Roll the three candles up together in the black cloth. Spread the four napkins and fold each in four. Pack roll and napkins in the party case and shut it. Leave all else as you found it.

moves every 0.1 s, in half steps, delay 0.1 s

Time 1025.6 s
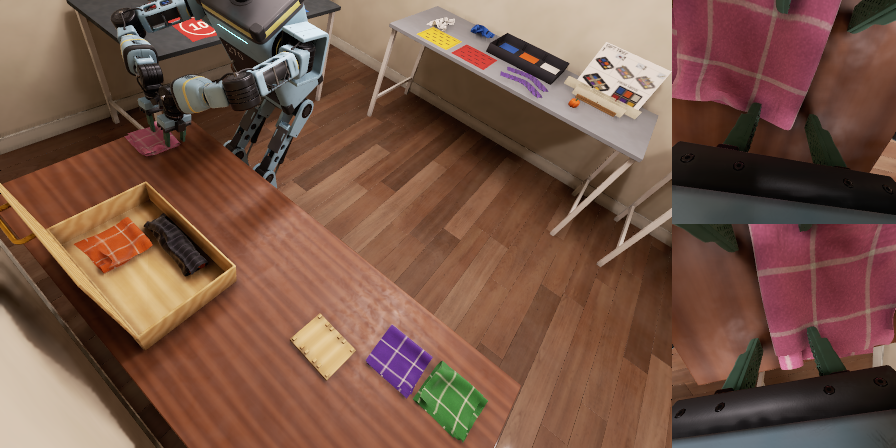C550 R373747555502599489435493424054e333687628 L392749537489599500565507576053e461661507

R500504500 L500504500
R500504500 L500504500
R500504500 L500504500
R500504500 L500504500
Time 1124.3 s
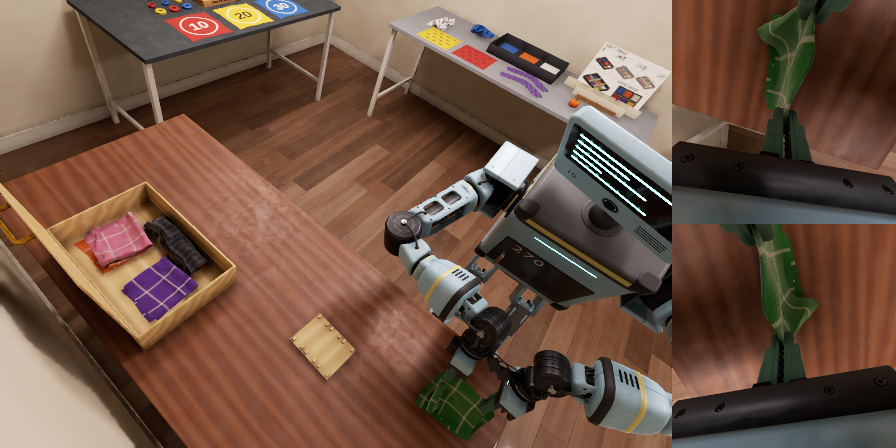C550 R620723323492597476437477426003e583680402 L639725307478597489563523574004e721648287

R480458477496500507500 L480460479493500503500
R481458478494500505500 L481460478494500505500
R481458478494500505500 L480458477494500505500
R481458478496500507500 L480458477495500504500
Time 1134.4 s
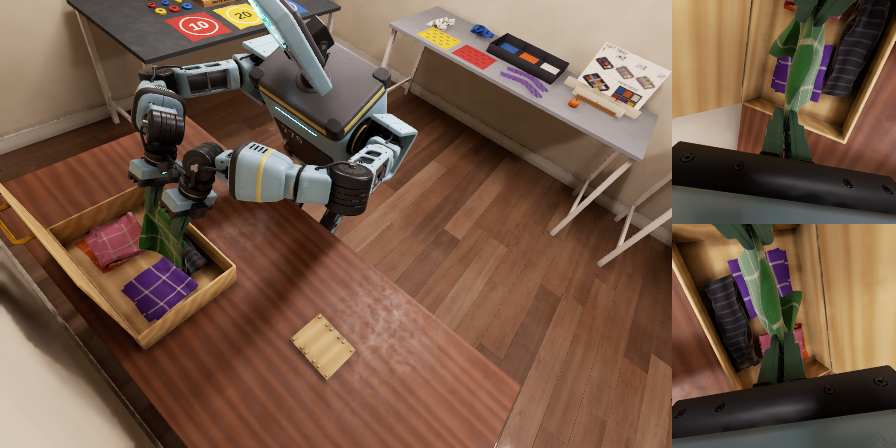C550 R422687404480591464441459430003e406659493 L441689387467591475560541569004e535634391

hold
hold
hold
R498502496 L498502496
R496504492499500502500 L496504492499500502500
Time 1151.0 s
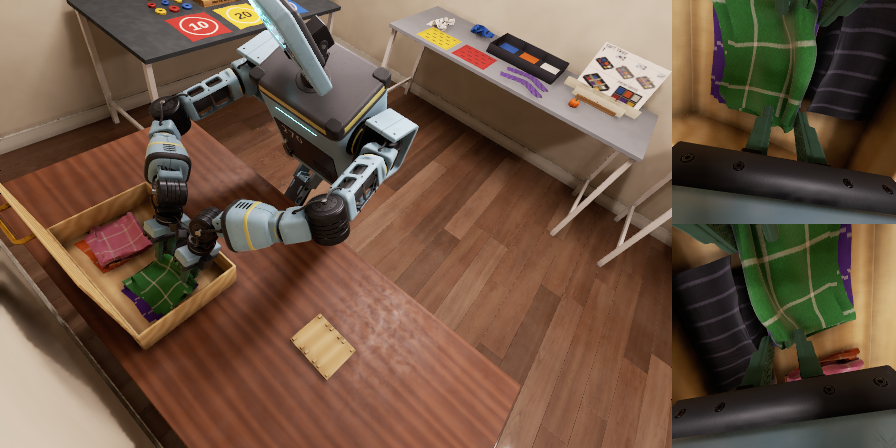C550 R422737402485594470439467428026e409684493 L442740387472594481561533572026e529659389

hold
hold
hold
R502496501 L499496502
R503490502 L501490503
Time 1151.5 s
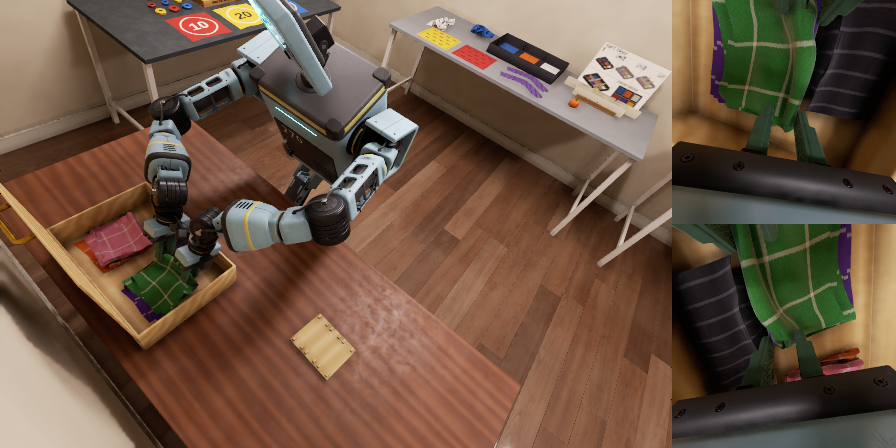C550 R422737402485594470439467428026e409684493 L442740387472594481561533572026e529659389

R503482502 L504482505
R504476505 L505476506
R505470506 L504468505
R505466506499500497500 L504464505503500499500
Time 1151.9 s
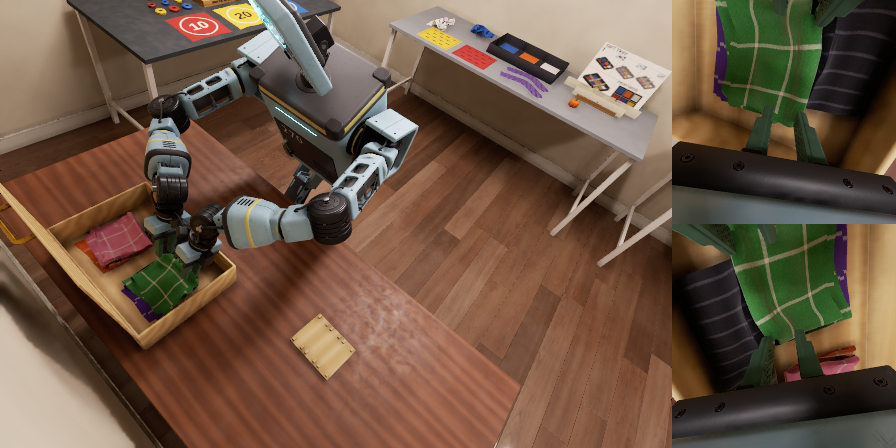C550 R422734402485594470439467428026e408682493 L443736388472594481561533572026e530657389

R505462506 L505462503e506474499
R504462505501500498500e493474500 L504460505
R504462505 L502458504501500498500
R504460505 L502458501
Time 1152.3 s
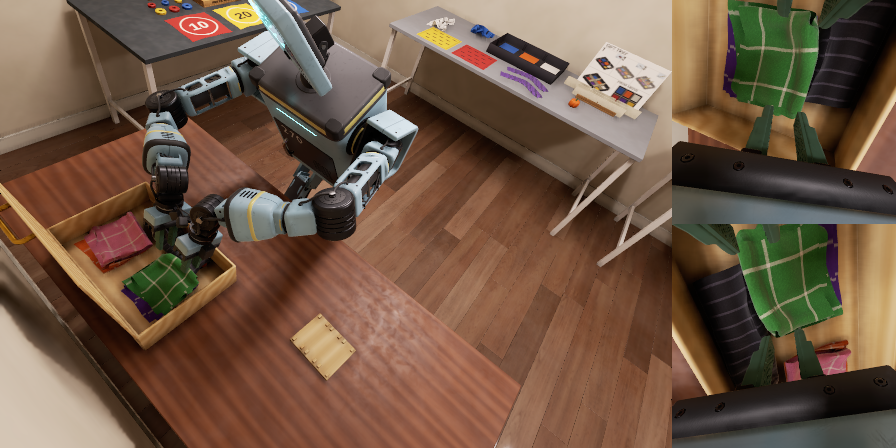C550 R424726404487594470438468428026e407679494 L444728389472594482561532572026e532652388

R505462503 L502460501
R503460502 L502460501
R505466503 L502466501
R502472504 L500472500
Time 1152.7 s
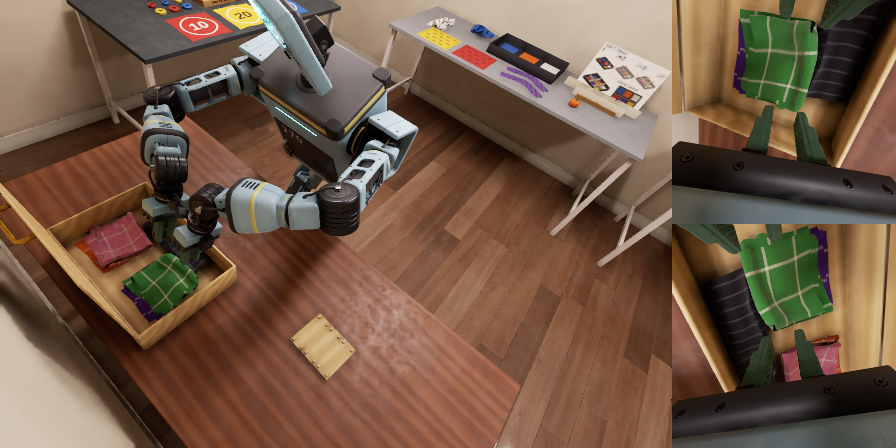C550 R425716405487594470438468428026e406673494 L444718389473595482561531573026e533647388

R501480503 L500482500
R502488501 L500488500
R500494500 L500494500
hold
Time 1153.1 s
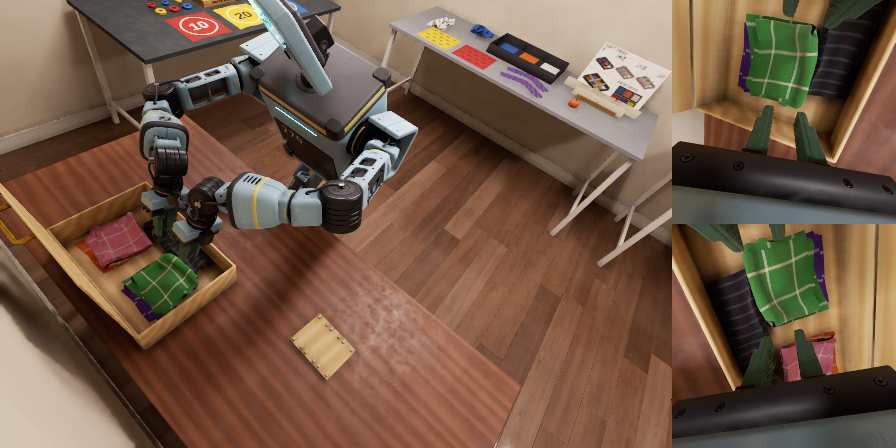C550 R425713405487594470438468428026e406672494 L444714389473595482561531573026e534645388

R500500500
hold
R500500500501500498496 L500500500500500500520
L499500497497502501500
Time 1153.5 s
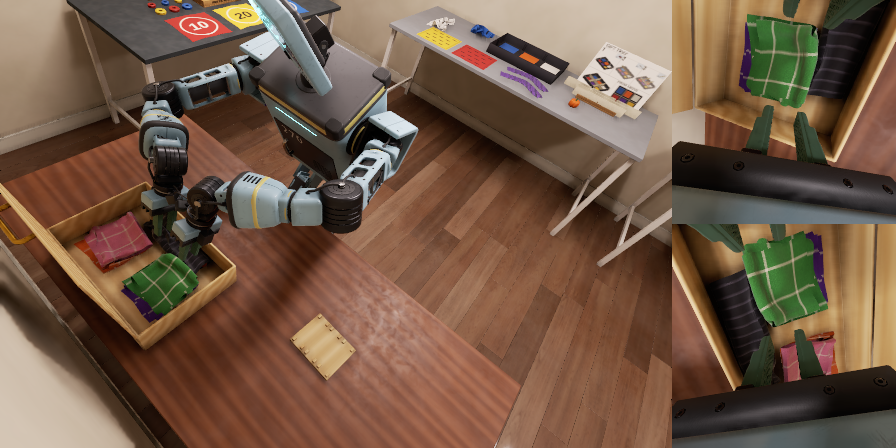C550 R425712405487595470438469428022e406672494 L444714389473595482561531573035e534645388

R502496501500500500500 L502498494494506501500
R502492501501500503500 L503494488492510502500
R501488503 L504490483486512503500
R501486503499500502500 L505490479482516505500e510482500
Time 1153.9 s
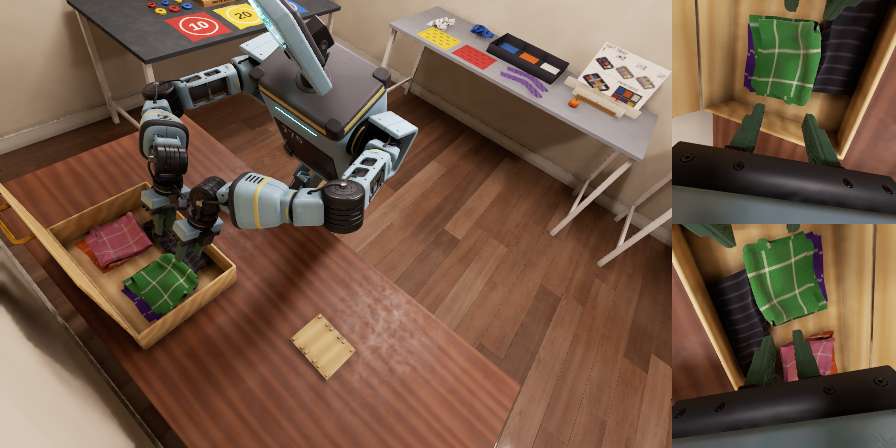C550 R425711406486595471439469428022e406671494 L445713387471593479565535568046e535645388

R499482504498500503500 L504488476478520504500e516480498
R501480506 L505488475478520504500
R502482504499500502500 L504488476478520504500
R502482504499500502500 L504486476478520504500
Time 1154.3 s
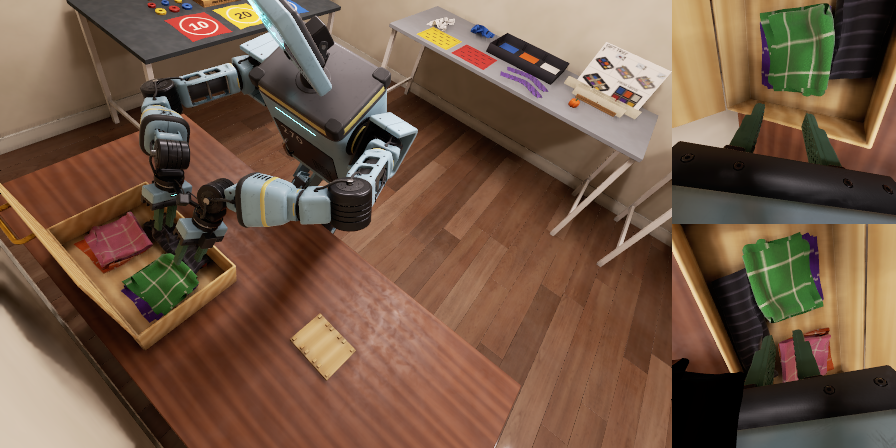C550 R425707407485594470439467428022e405670494 L446711382465588469572547551046e538642387

R499482504498500503500 L504486476478520504500
R499480504 L504486476478520504500
R502482504501502503500 L505488475478520504500
R502482504501502503500 L504488476479520503500
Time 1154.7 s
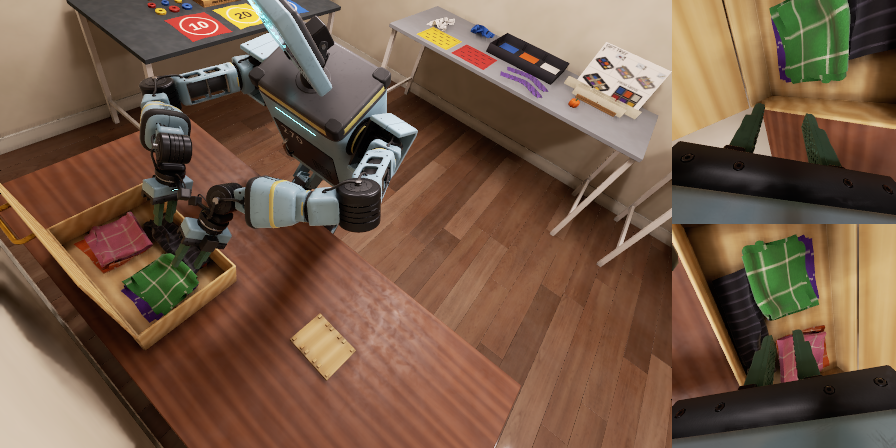C550 R425703408483593468440465429022e404668495 L446708377457581461577556531046e543640386

R502482504498500503500 L504486476481520504500
R499482504 L503484478479520505500
R499482504499500502500 L506486477477520506500
R501482503501500503500 L506488477478520504500
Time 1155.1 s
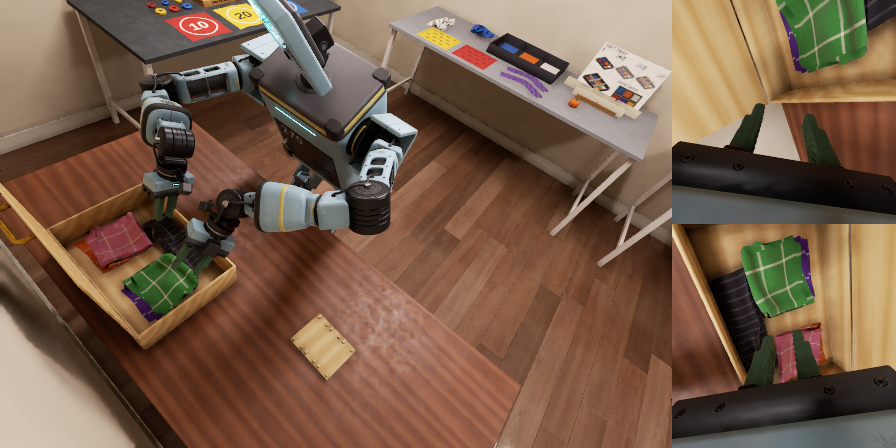C550 R426699409481593468440463429022e404666495 L447704371446572455578562507046e549640384

R502480504499500504500 L504488476478520504500
R502480504 L500488476478520504500e519498496
R499480504498502503500 L500488476478520504500
R498478503 L498488474478520504500
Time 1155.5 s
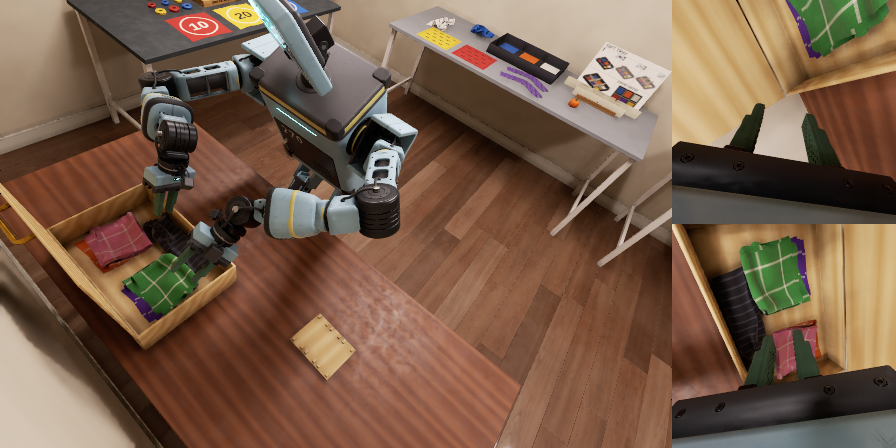C550 R426695409478592467441461430022e404663495 L448701366437562453575564484046e554640383

R499478502498500503500 L498492474479520505500
R499478502498500503500 L496490473479520505500
R499478502498500503500e497482505 L496490473478520504500
R498476503498500503500 L495488472478520504500
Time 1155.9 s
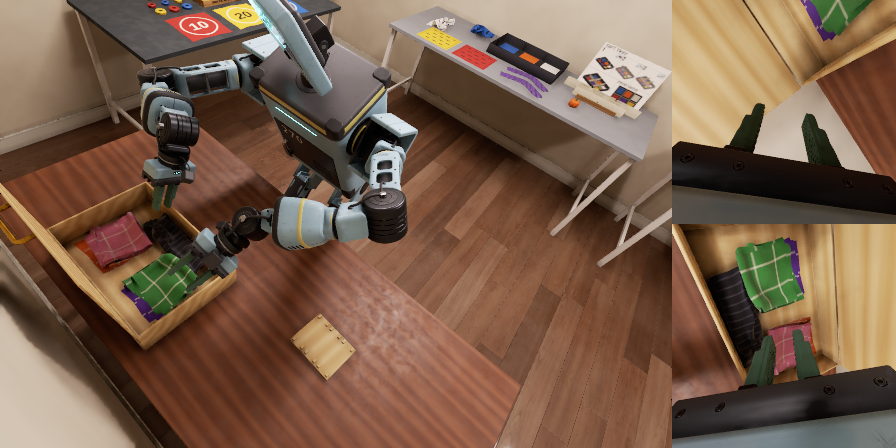C550 R426690410476591466441458431022e404661495 L447700361429554454570562466046e557642382

R498476503497500505500 L496490473478520504500
R498478503 L496490473479520505500
R499478502496500502500 L496490473479520505500
R499476502496500502500 L496488473478520504500
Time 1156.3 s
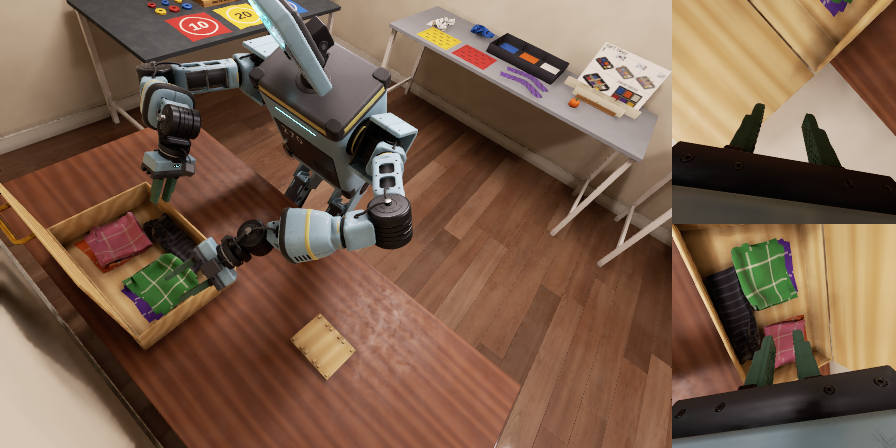C550 R425685411474589463443455432022e403657496 L446697354420543458560556443046e562646381

R499476502498502503500 L495488475478520504500
R498476503498502503500 L495490475479520505500
R498476503497500505500 L498490474479520505500
R498476503497500505500 L498490474478520504500
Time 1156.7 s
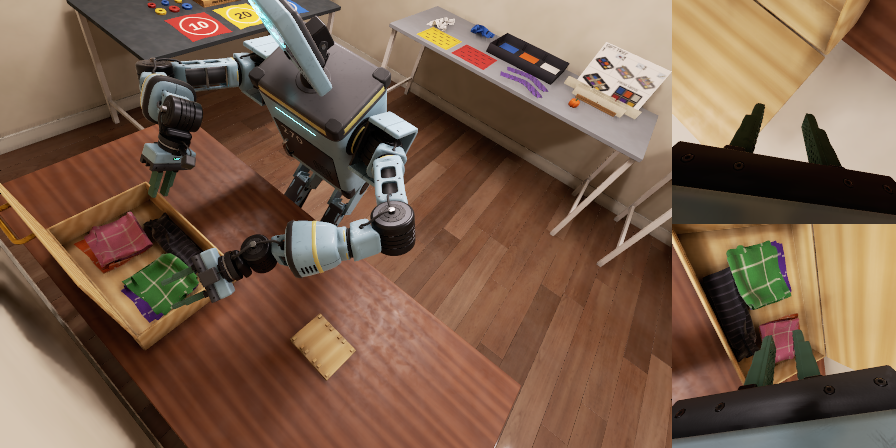C550 R425679411471587461444452433022e403655496 L445695349413534464548548427046e565651380

R499478502498500503500 L497490476477520506500
R499478502498500503500 L495490475477520506500
R499476502498500503500 L495492475478520504500
R494470501497500505500 L489490473478520504500
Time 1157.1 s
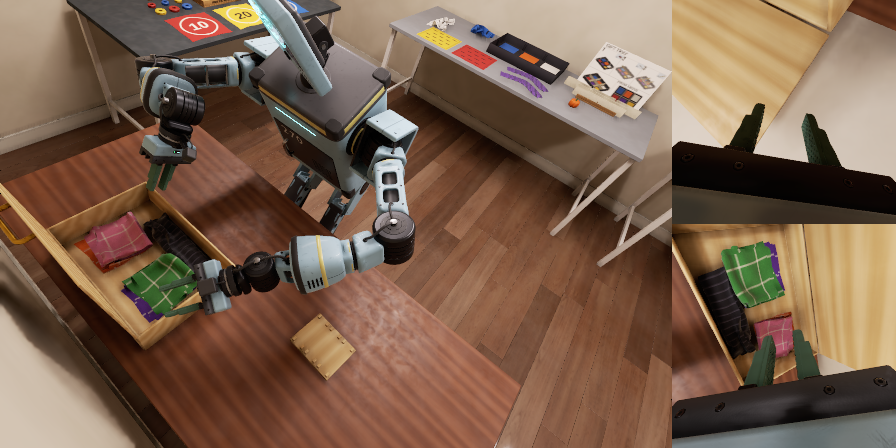C550 R424674412468586460445449434022e403652497 L444693343407526473535535413046e567658379

R492464502495502504500 L481492470479520505500
R488456499494502505500 L471492468479520505500
R485448497493500507500 L462494467478520504500
R482444498492500509500 L454494464478520504500
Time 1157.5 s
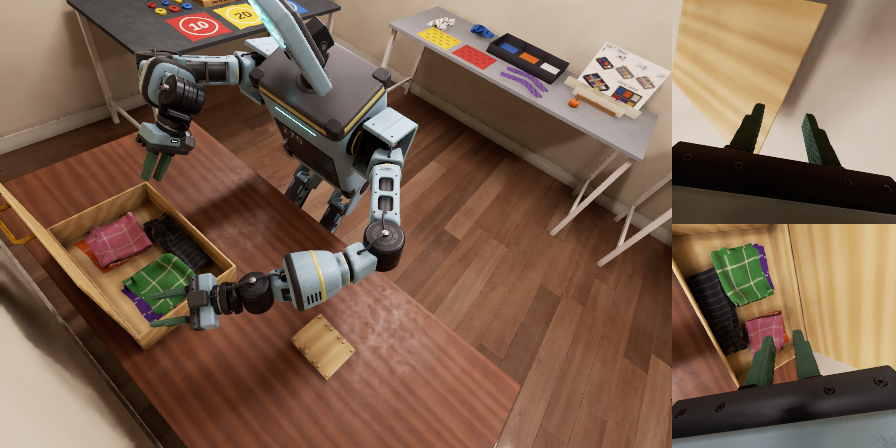C550 R423666412465583457446444437022e404649497 L440692337404520483522523405046e563666379

R481444497493502507500e503466507 L453494466479518505500
R483450496494502505500 L458496469482516505500
R487458498496500507500 L466496472486512503500
R491468499496500507500 L474498475489510502500
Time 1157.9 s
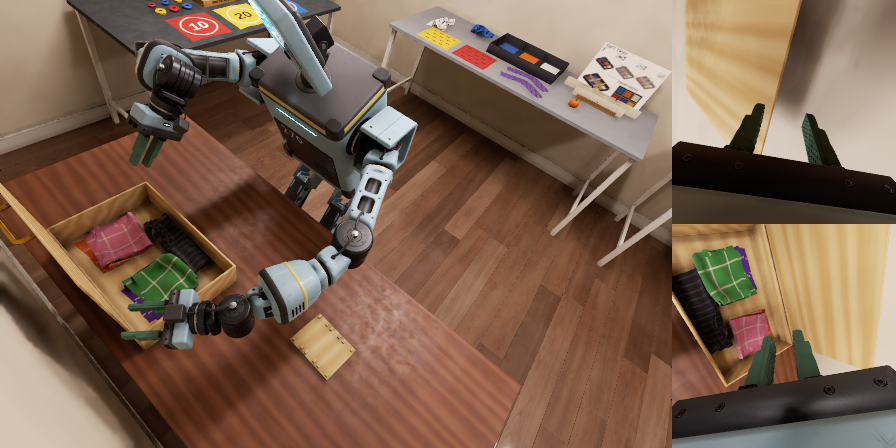C550 R419655411461579453449439440022e404643498 L430691331401515494508509401046e545673383

R494476498 L481496482492506502500
R496486499 L488500492494504501500e422494544
R497494501499500502500 L498500496e456496526
R500498500 Le487498508
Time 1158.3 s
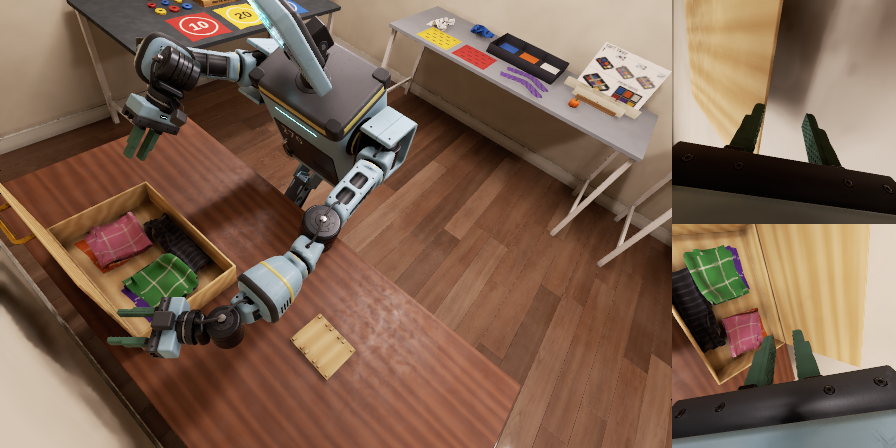C550 R418651411459577452450437441022e405641498 L426691328401514498502504400046e526673391

hold
hold
L498500499
L496500502
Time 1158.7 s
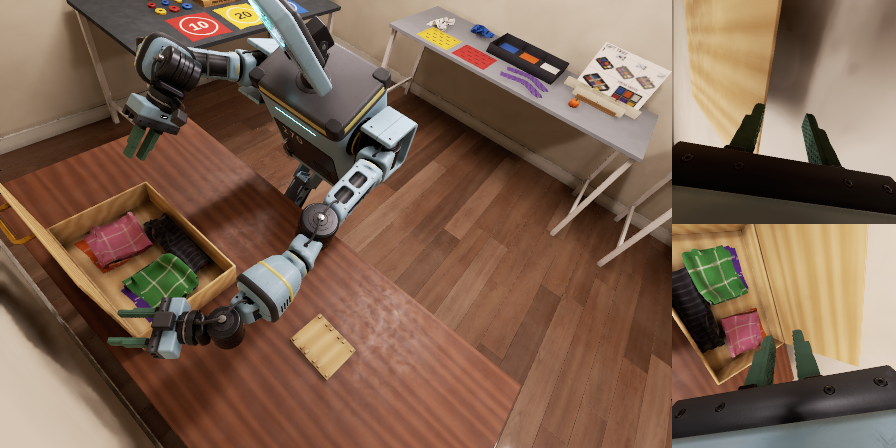C550 R418651411458577451451436441022e405640499 L427691328401514498503504400046e524672392

L492498504
L491498506e513502495
L491500506e520504492
L494502505e512502496
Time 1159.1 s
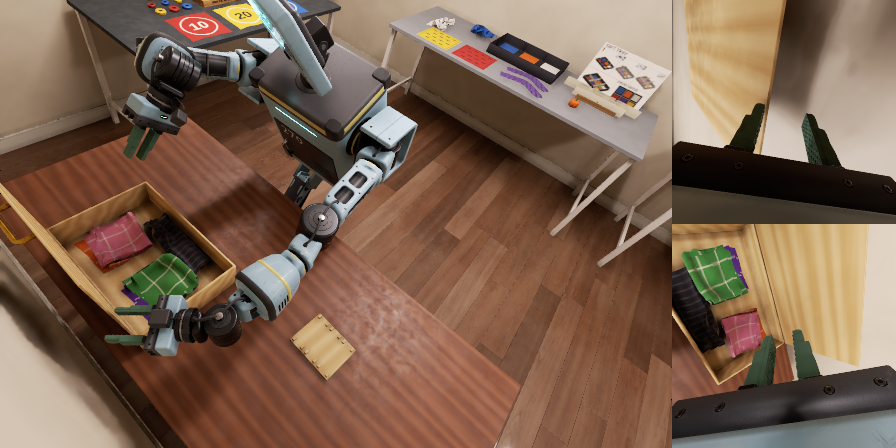C550 R418651411458577451451436441022e405640499 L425690329401514498503504400046e524672392

L494500505e506500502
L493498507e504500498
L493502507e504502498
L491500506e503502502
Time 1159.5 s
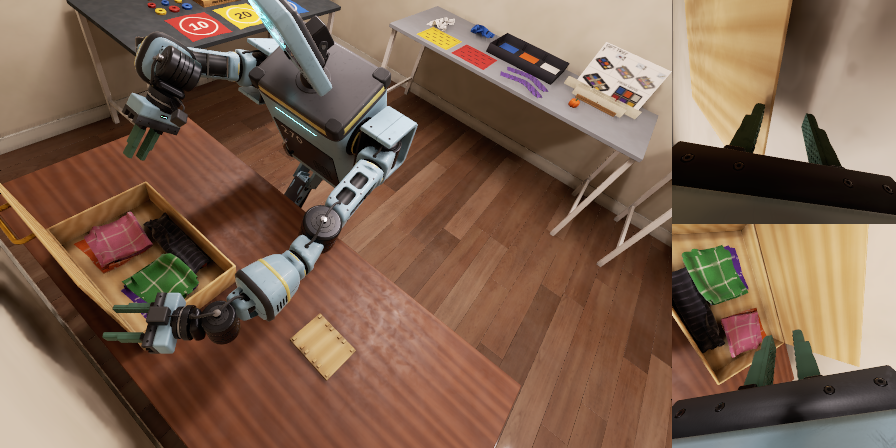C550 R418651411458577451451436441022e405640499 L424691330401514498503504400046e526673391

L491500506e503500502
L493500507e503500502
L493498507e503500502
L491500506502498501500e502500501
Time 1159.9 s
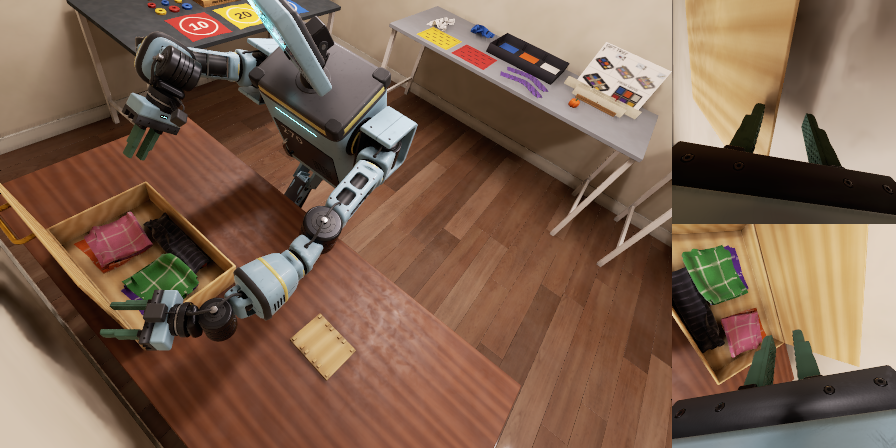C550 R418651411458577451451436441022e405640499 L422690332401514498503504400046e526673391

L491502506e500502500
L493500507500500500500
L493502507
L491500506
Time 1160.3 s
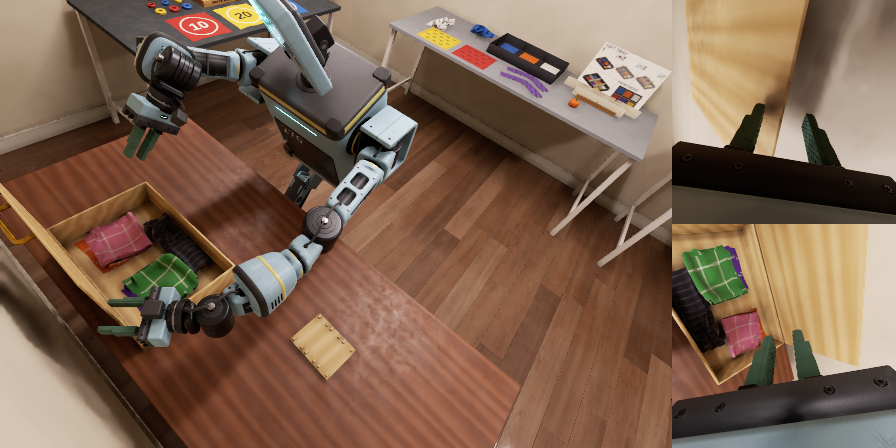C550 R418651411458577451451436441022e405640499 L420691333401514497503504400046e526673391

L491498506
L493498507
L493500507
L494500505
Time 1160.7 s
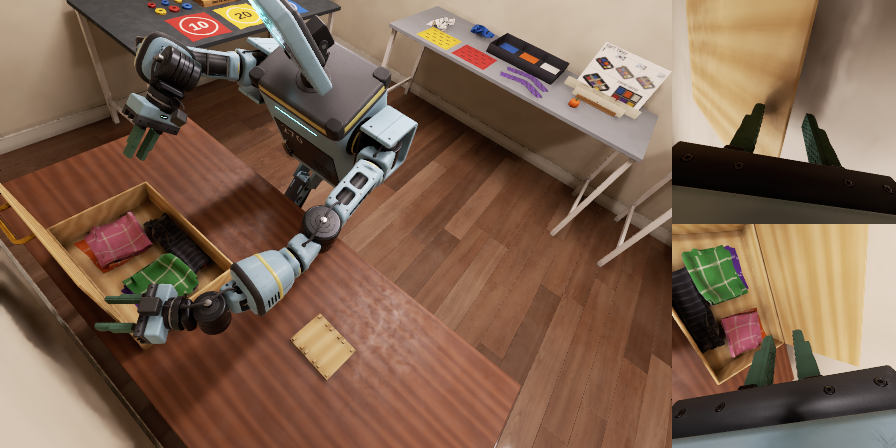C550 R418651411458577451451436441022e405640499 L418690335401514497504504400046e526673392

L491500506
L491500506
L493500507
L494500505
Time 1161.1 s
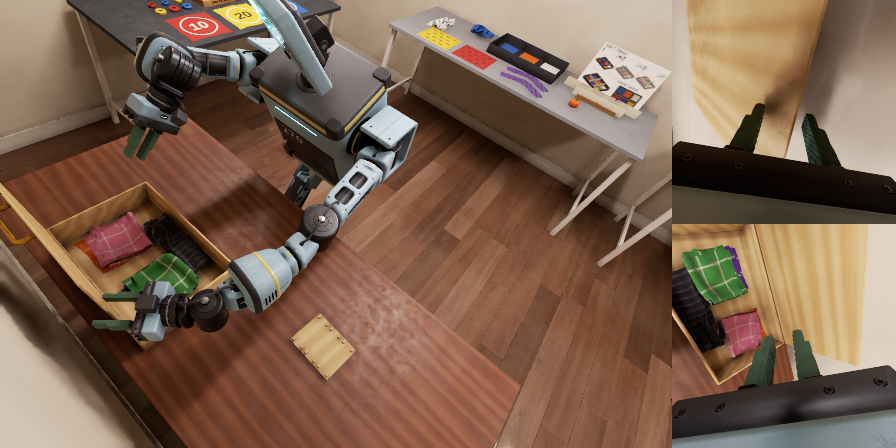C550 R418651411458577451451436441022e405640499 L416690336401514497503504400046e525673392

L495500504
hold
hold
L499500502
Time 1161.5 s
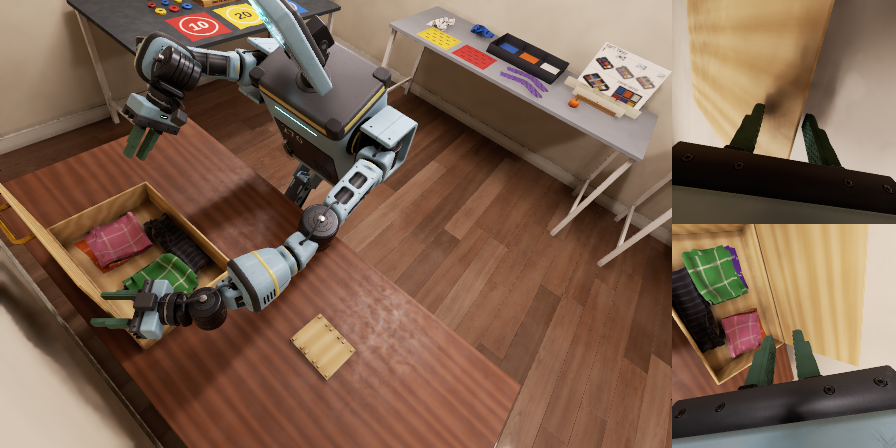C550 R418651411458577451451436441022e405640499 L416690337401514497504504400046e525673392

hold
L499500502500500500495
L501500503499500502500
L504500505
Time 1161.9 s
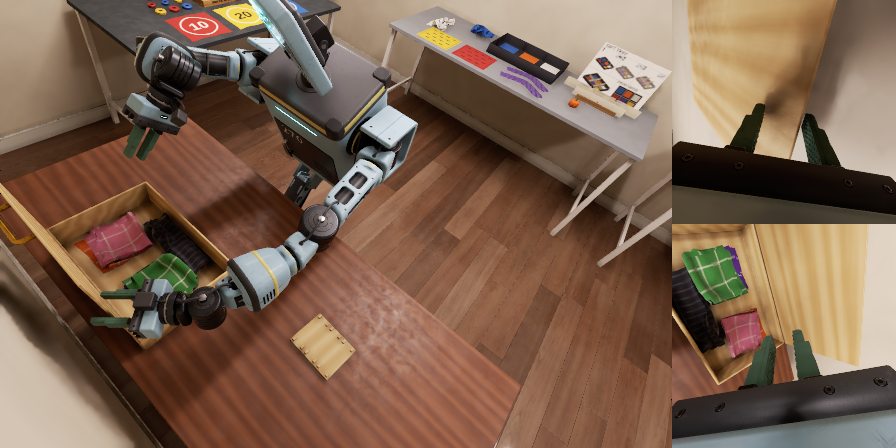C550 R418651411458577451451436441022e405640499 L415690337401514497503504400041e525673392

L507498504496500502500
L507498507496500502500
L507498507498500503500
L506498509497500505500
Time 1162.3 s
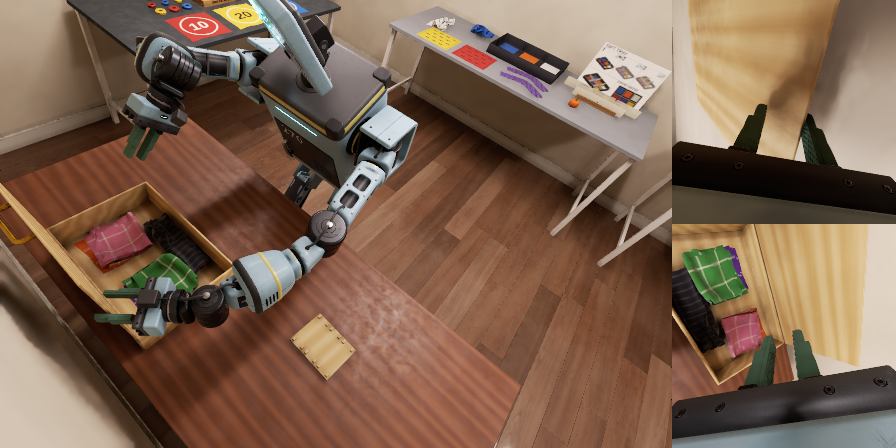C550 R418651411458577451451436441022e405640499 L417690339401512497503502400041e531675389

L508498510495500504500
L507498512496500502500
L506498509496500502500
L506500509496502502500
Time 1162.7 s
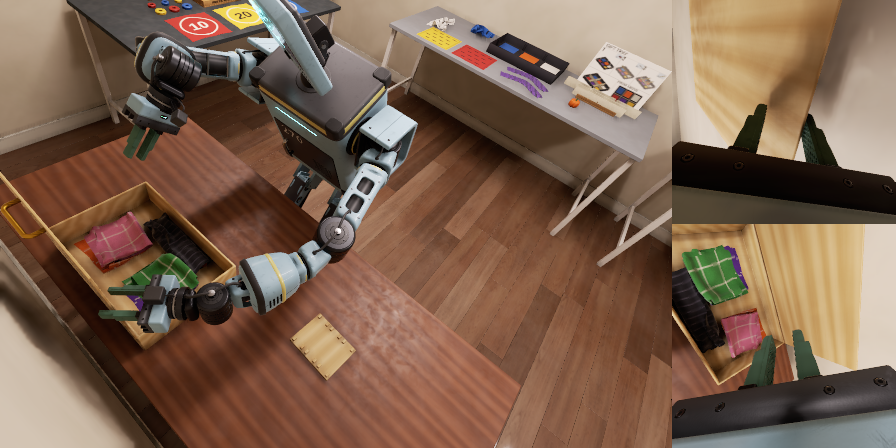C550 R418651411458577451451436441022e405640499 L418689340401510496504499400041e535676388

L506500509498502503500
L506500509497500505500
L508500510495500504500
L508500510496500502500
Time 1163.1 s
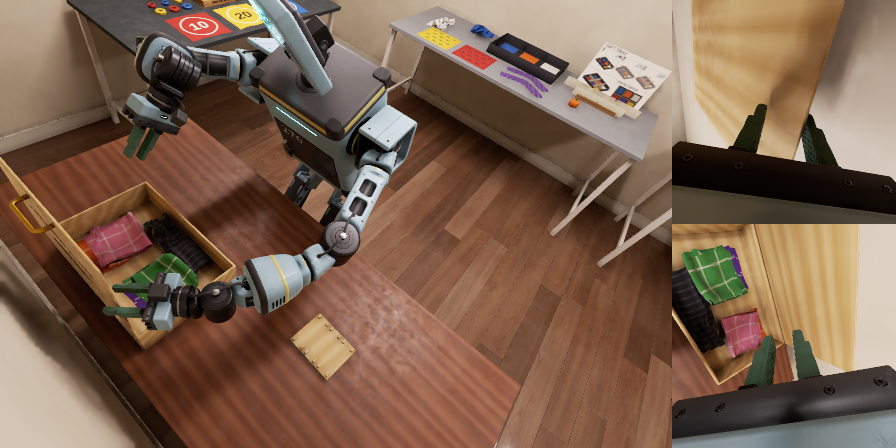C550 R418651411458577451451436441022e405640499 L420689343400506496503496400041e539679386

L507498507496500502500
L507498507496500502500
L507500507498500503500
L506502509498500503500
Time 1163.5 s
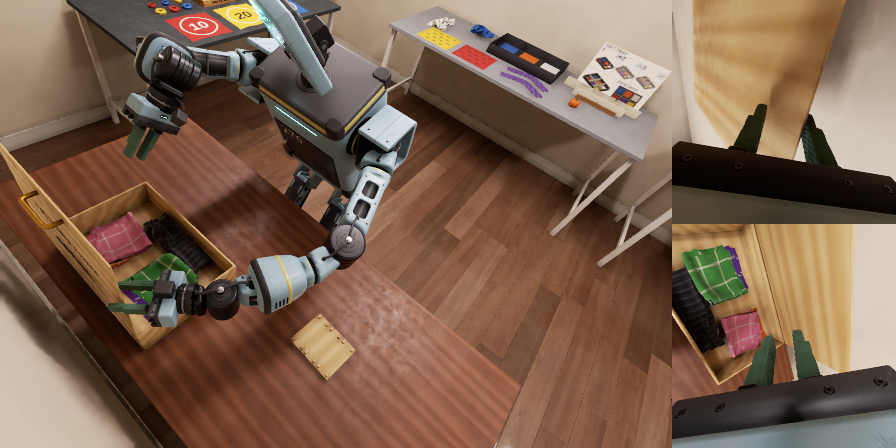C550 R418651411458577451451436441022e405640499 L421689344400505496504494400041e542680386

L507502507496500502500
L507500507495500504500
L507500507
L506502509498500503500
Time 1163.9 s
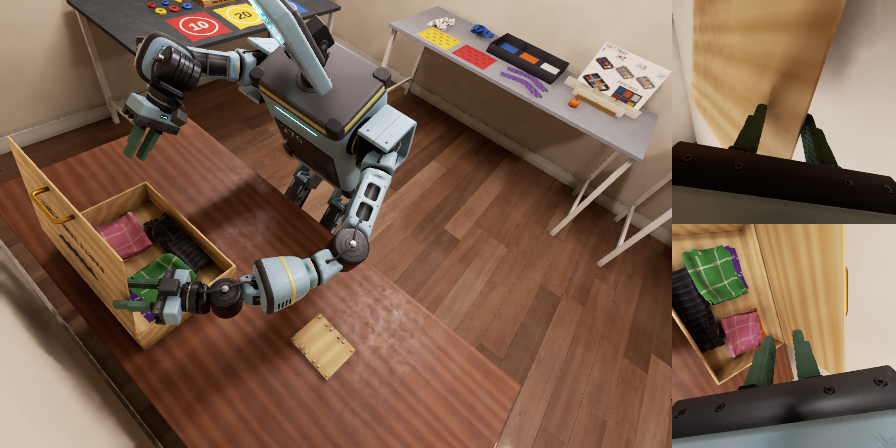C550 R418651411458577451451436441022e405640499 L423689346400502496504491400041e545683385

L508500510495500504500
L507502507
L507500507498500503500
L507500507498500503500
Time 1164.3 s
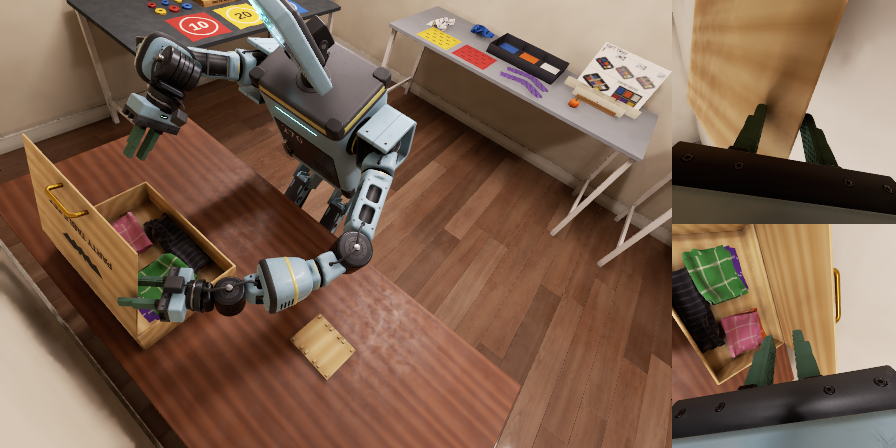C550 R418651411458577451451436441022e405640499 L424690348400500496504489401041e547685385

L506502509496500502500
L507502507495500504500
L507502507
L507502507498500503500
